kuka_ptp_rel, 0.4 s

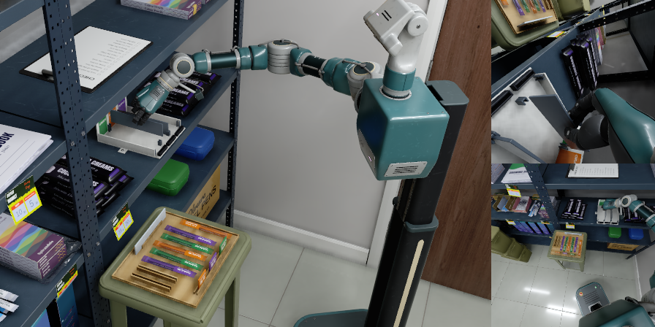R joints 70 59 -70 67 97 -42 -73, 703 -401 412, 49 -30 -82, 52 86 0, 1, tips 15 39 124, 24 54 125, 7 55 125, -10 41 59, -22 41 54. Torso joints 772. Base. Camera 695 1293 1536, -16 -78 -61, -99 16 5

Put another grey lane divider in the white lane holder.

PTP_REL {A1 0.06, A2 -0.49, A3 0.22, A4 -1.01, A5 0.33, A6 -0.27, A7 -0.76}
GRIP(0.0)
SET_middle({middle_x -0.7, middle_y 0.9, middle_z 1.0})
